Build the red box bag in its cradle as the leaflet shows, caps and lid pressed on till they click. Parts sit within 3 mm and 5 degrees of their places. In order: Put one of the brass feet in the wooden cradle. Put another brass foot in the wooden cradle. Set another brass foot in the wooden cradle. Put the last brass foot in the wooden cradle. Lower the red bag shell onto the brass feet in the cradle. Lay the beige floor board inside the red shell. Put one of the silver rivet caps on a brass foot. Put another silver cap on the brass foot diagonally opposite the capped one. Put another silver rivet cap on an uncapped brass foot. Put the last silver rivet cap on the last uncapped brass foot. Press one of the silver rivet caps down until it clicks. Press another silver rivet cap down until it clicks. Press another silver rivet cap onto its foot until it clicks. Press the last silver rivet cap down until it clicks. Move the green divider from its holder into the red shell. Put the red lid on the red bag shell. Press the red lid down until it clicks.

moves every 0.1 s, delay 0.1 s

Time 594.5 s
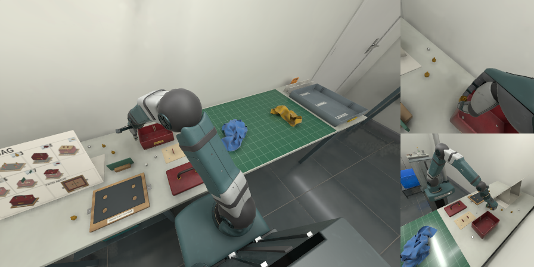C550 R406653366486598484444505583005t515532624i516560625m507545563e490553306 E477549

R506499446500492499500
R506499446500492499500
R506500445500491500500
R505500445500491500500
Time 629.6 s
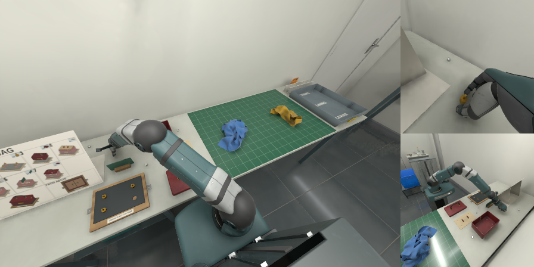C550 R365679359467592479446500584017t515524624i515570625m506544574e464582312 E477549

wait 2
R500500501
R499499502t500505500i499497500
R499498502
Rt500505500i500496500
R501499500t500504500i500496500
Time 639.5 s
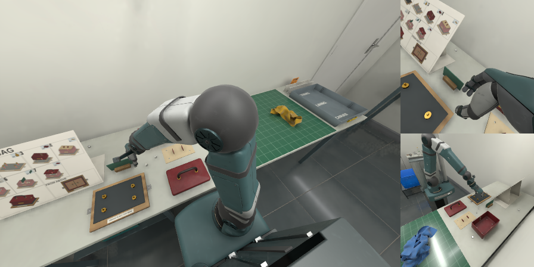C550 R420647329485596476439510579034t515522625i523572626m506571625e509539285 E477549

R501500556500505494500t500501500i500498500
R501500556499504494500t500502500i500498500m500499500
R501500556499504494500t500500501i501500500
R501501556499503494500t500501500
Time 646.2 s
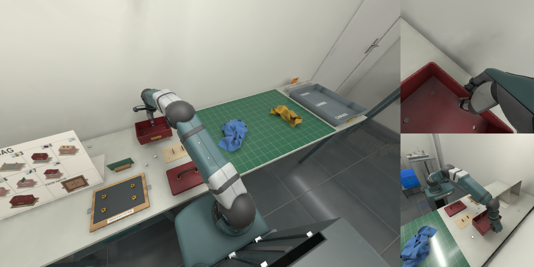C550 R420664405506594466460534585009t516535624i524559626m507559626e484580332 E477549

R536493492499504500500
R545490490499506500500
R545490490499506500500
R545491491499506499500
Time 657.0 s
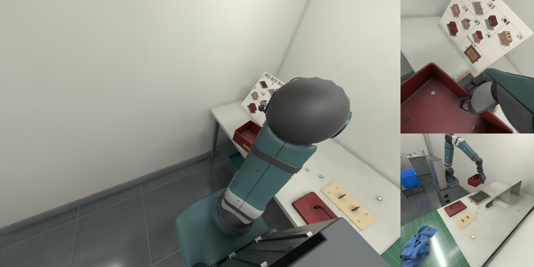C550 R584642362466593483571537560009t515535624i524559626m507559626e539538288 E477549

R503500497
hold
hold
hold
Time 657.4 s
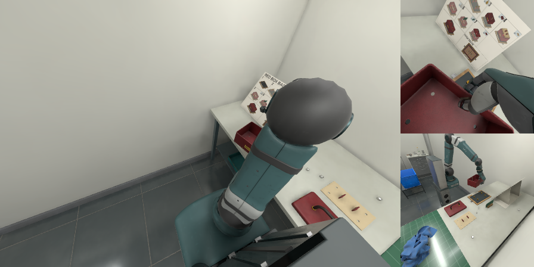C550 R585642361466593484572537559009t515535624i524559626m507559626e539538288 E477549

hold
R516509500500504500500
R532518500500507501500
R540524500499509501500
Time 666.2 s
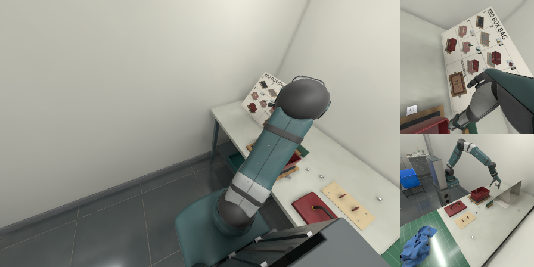C550 R614645396504598481541516590057t515497625i515595626m506544574e557551313 E477549

R492500530501484491500
R492501529501484491500m499500500
R492500530501485491500
R492500528501486492500
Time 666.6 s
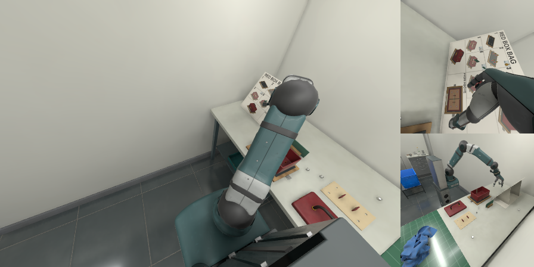C550 R611645409520597485521511597056t515498625i515595625m506544574e557554318 E477549

R494500518501491494500
hold
hold
hold
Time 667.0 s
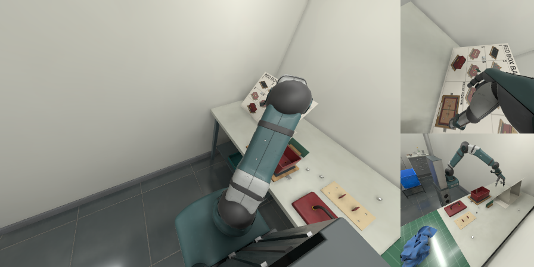C550 R610645415528595489511509599056t515498625i515596625m506543574e556556322 E477549

hold
B497500500
B491500500
B484500500
B478500500
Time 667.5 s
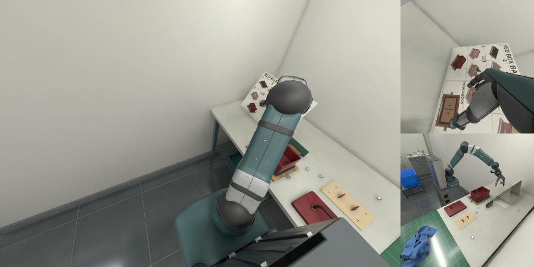C550 R610646415528595489511509599056t515498625i515596625m506543574e556556321 E477549

B472500500
B466500500
B460500501
B454500501
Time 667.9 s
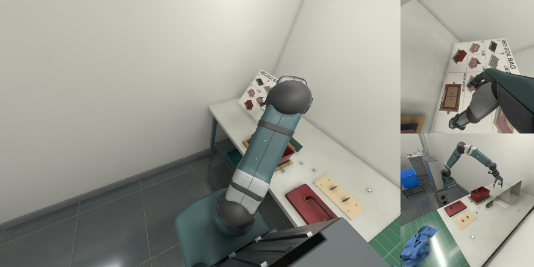C550 R610646415528595489511509599056t515498625i515596625m506543574e556556321 E477549

B449500500
B444500500
B440500500
B437500500
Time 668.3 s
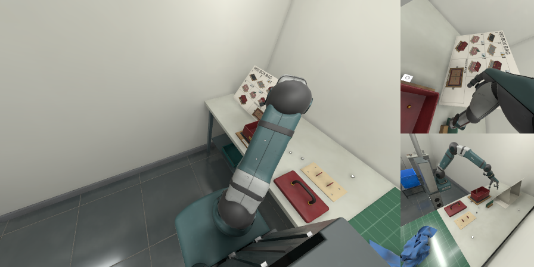C550 R610645415528595489511508599056t515498625i515596625m506543574e556556321 E477549

B433500500
B430500500
B428500500
B426500500
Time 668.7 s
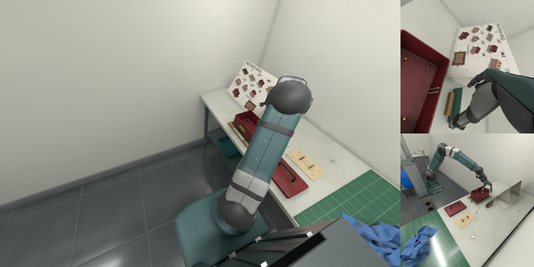C550 R610646415528595489511509599056t515498625i515596625m506543574e558556318 E477549

B425500500
B425500500
B425500500
B425500500
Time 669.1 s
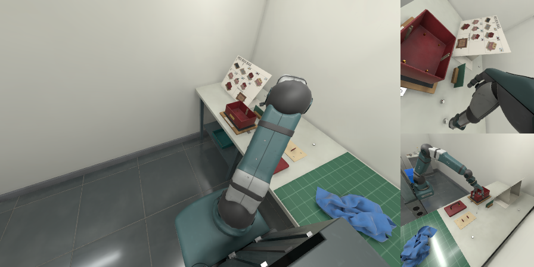C550 R609645415528596489511508599056t515498625i515596625m506543574e556556322 E477549

B426500500
B427500500
B430500501
B433500501
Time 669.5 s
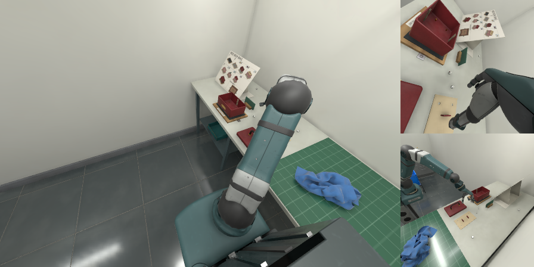C550 R610645415528595489511508599056t515498625i515596625m506543574e556556321 E477549

B436500500
B440500500
B444500500
B449500500
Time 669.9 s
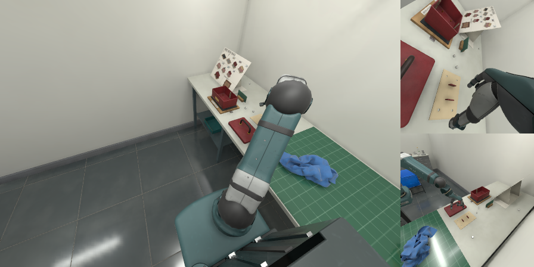C550 R609645415528596489511508599056t515498625i515596625m506543574e557556319 E477549

B454500500
B460500500
B465500500
B471500500
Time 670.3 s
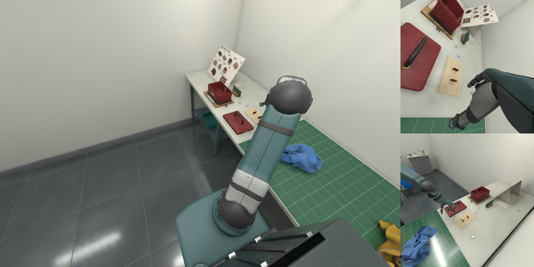C550 R609645415527596489511508599056t515498625i515596625m506543574e556556322 E477549

B477500500
B484500500
B491500500
hold
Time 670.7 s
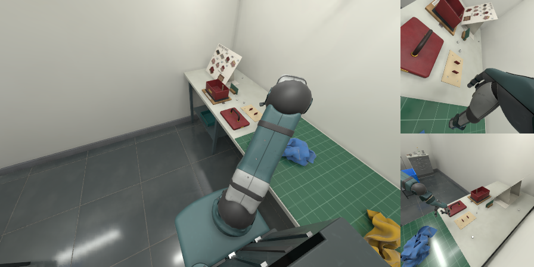C550 R609645415527596489511508599056t515498625i515596625m506543574e556556322 E477549

hold
hold
hold
R497508518500495497500
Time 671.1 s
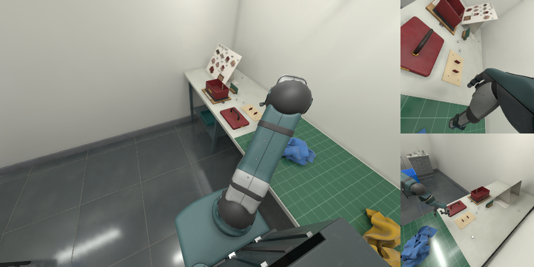C550 R609645415528595489511508599056t515498625i515596625m506543574e556556321 E477549

R494516536501489494500
R493521545501487493500
R493520544501488493500
R493519544502488492500
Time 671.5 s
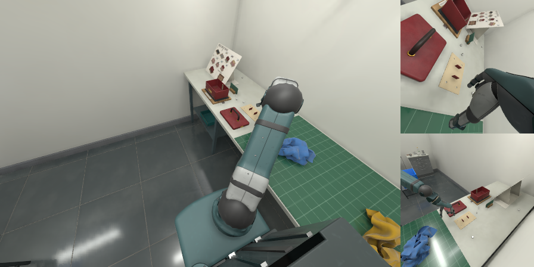C550 R608650424533594492501508600056t515498625i515596625m506543574e557563329 E477549

R493519545502488492500
R492519545502488492500
R492519543502489492500
R493517537501490493500
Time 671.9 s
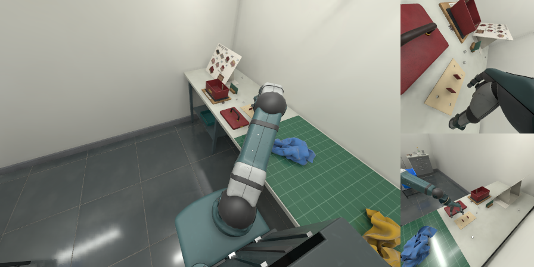C550 R605659445545589501483507598056t515498625i515596625m506543574e558577341 E477549

R495513529501492495500
R496508521501495496500
R497505514502497497500
R498503508501498498500
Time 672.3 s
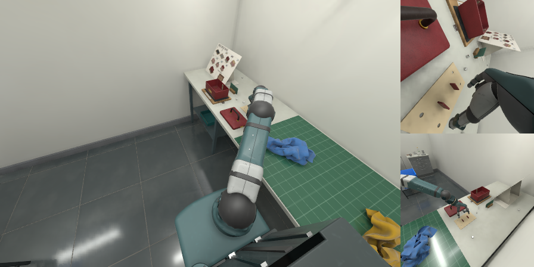C550 R603664458551586508472508596056t515498625i515596625m506543574e558591348 E477549

R499502504
R500501502
R500500501
hold
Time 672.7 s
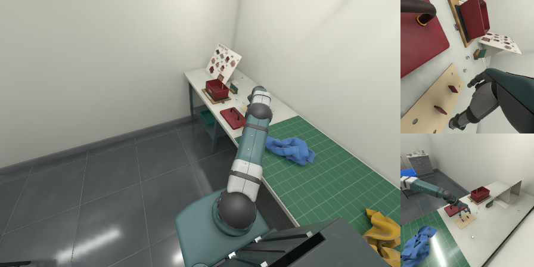C550 R603665461552585510471507595056t515498625i515596625m506543574e557594349 E477549

hold
R501510498
R502520496
R502522496
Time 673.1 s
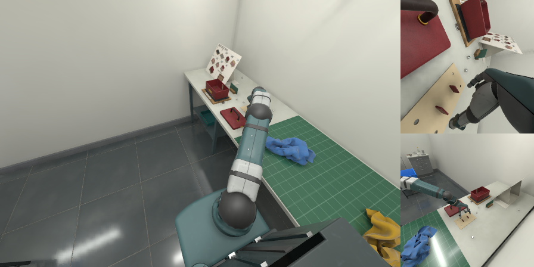C550 R603668460552585509471507595056t515498625i515596625m506543574e558594350 E477549

R501517498
R500514500
R500512500
R500508500
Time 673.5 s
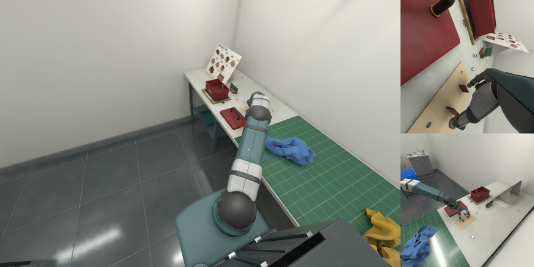C550 R604675460552585509471507595056t515498625i515596625m506543574e558597350 E477549

hold
hold
Rt500504500i500493501
hold
Ri500495500
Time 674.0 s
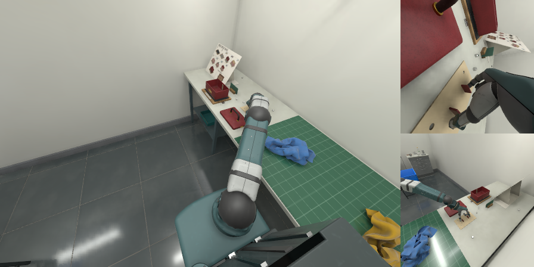C550 R604677460552585509471507595054t515499625i515594625m506543574e558598350 E477549

Rt500503500i500497500
Rt500503500i500497500
Rt500503500i500496500
Rt500503500
Rt500503500i500496500
Rt500503500i500496500
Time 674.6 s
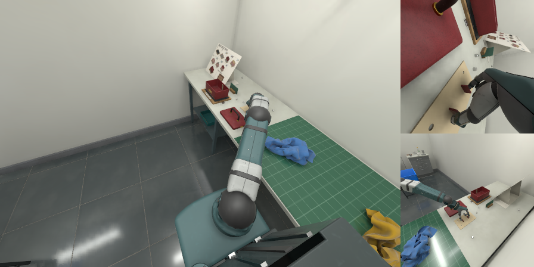C550 R604676460552585509471507595044t515505625i515585626m506543574e558598350 E477549

Rt500499500i500501500
Rt500502500i500497500
Rt500507500i500493500m500500497
Rt500510500i500489500
Ri501491499m501500497
Rt500511500i501490499m501500497
Rm500500497
Rm500500497
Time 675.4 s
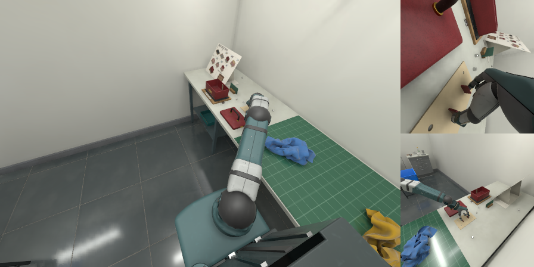C550 R604676460552585509471507595041t515507625i515582625m507544570e558598350 E477549

R500498500m500500497
R500488499
R499476496m500500497
R495469486
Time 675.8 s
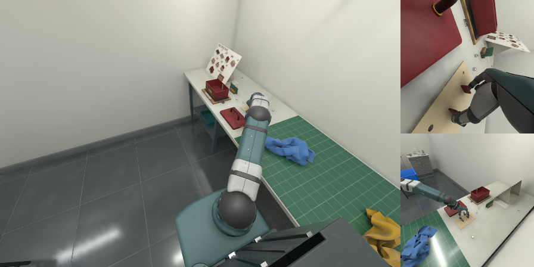C550 R604675460552585509471507595041t515507625i515582625m506544566e558597350 E477549

R491467475
R488468467m500501498
R487469464
R487470463
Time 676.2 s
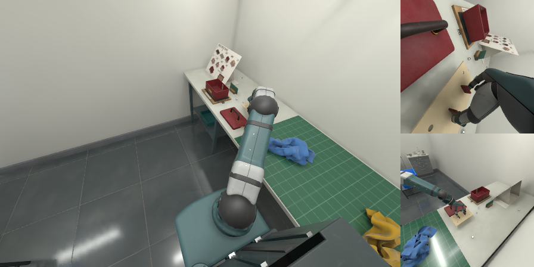C550 R601662451553584510471507595041t515507625i515582625m506544564e556579343 E477549

R487470463
R487471463
R487471464
R488471464499501501500
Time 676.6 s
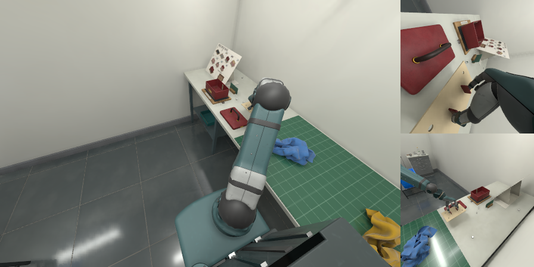C550 R595649435553584510471507595041t515507625i515582625m506545563e551561330 E477549

R489472466
R493482478
R497494491
hold
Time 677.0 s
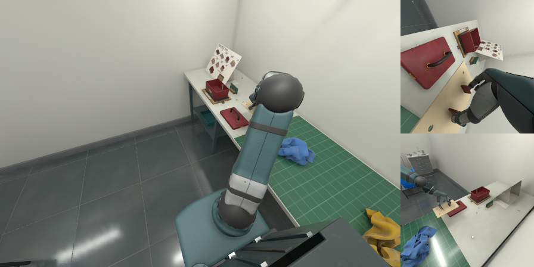C550 R591638423553585510472507596041t515507625i515582625m506545563e546550318 E477549

hold
hold
hold
B502500500
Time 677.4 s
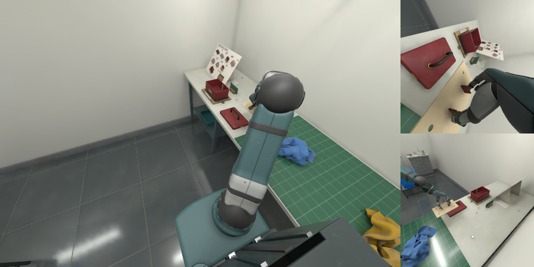C550 R590639422552585509472507596041t515507625i515582625m506545563e546550317 E477549

B507500500
B516500500
B525500500
B533500500
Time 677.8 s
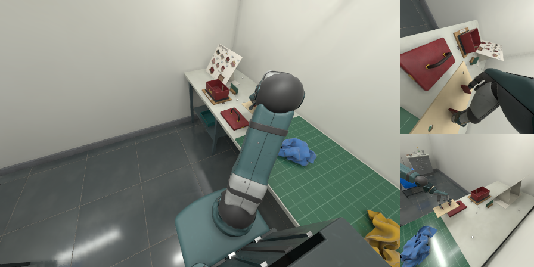C550 R590639422552585509472507596041t515507625i515582625m506545563e546550318 E477549

R500500501 B540500500
B547500500
B554500500
B559500500
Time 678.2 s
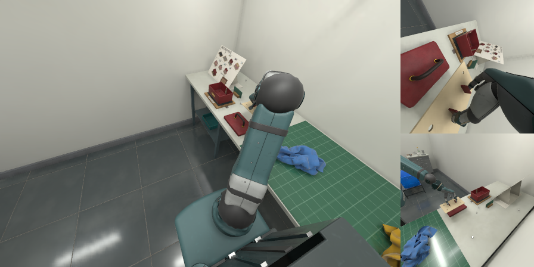C550 R590639422552585509472507596041t515507625i515582625m506545563e546550318 E477549

B564500500
Rt502511499 B568500500
B571500500
B572500500
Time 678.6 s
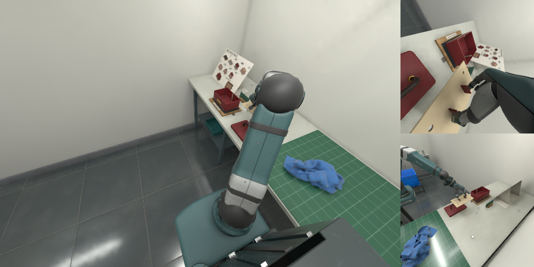C550 R590639422552585509472507596041t515507625i515583625m506545563e546550318 E477549

B573500500
Rt499510500 B573500500
B571500500
B569500500
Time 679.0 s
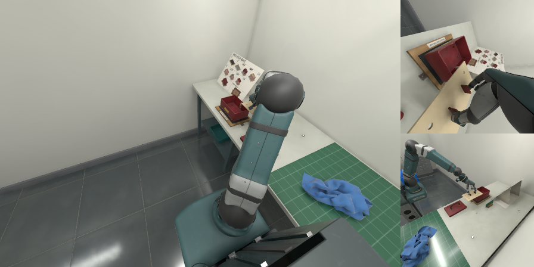C550 R590639422552585509472507596041t517508624i515583625m506545563e546550317 E477549

B566500500
B561500500
B556500500
B550500500
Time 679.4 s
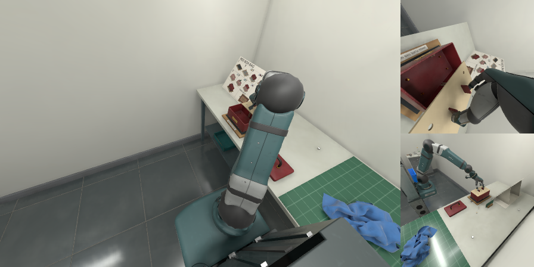C550 R591639422552585509472508596041t516507624i515583625m506545563e546550317 E477549

B544500500
B536500500
B528500500
B520500500
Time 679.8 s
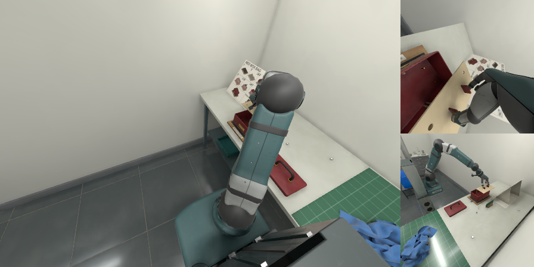C550 R591639422552585509472508596041t516507624i515583625m506545563e546550317 E477549

B512500500
hold
hold
hold
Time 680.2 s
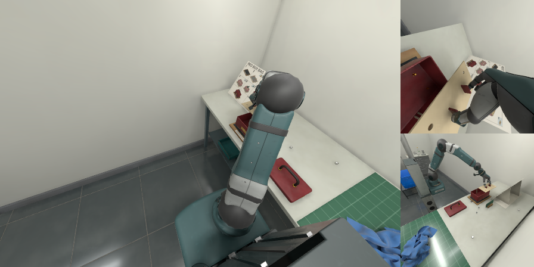C550 R591639422552585509472508596041t516507624i515583625m506545563e546550317 E477549

hold
hold
hold
R497506489
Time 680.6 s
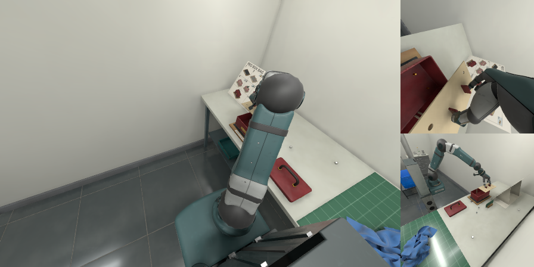C550 R590639422552585509472507596041t516507624i515583625m506545563e546550317 E477549

R493514479
R492516474
R492515475
R493513479
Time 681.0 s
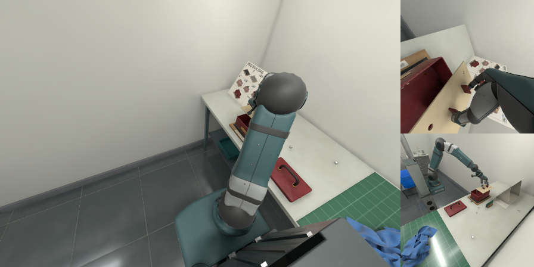C550 R588643415553585509472507596041t516507624i515583625m506545563e545548314 E477549

R495511483500500500500
R497509487
R497507490
R498504493
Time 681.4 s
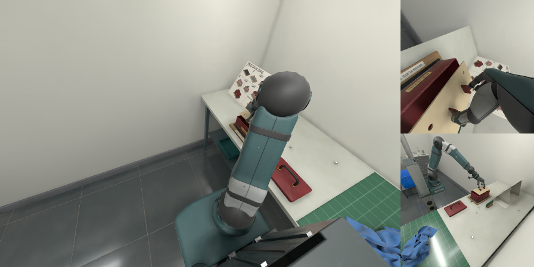C550 R586648408553584509472507596041t516507624i515583625m506545563e544546311 E477549

R499502495
hold
R499501499
hold
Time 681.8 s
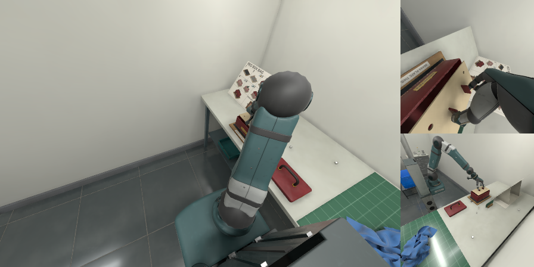C550 R586649405553584509472507596041t516507624i515583625m506545563e544546310 E477549

hold
hold
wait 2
R501499500
R501499499500500500500
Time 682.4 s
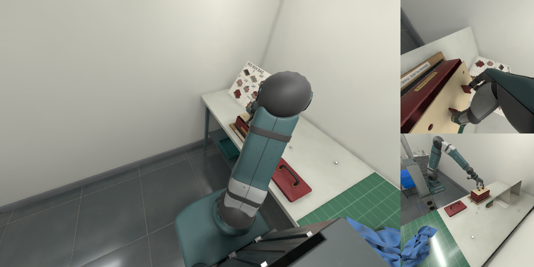C550 R585650405553585509472507596041t516507624i515583625m506545563e544546310 E477549

hold
hold
hold
R500503498
R500506497
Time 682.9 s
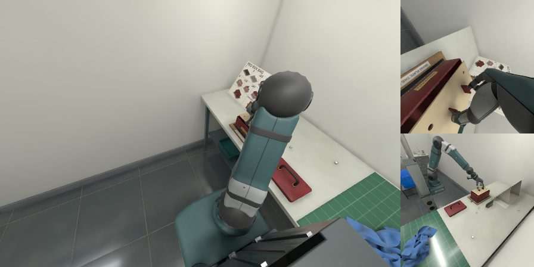C550 R586649405553584509472508596041t516507624i515583625m506545563e544546310 E477549

R500508497
R500509499
R500509500
R500508500
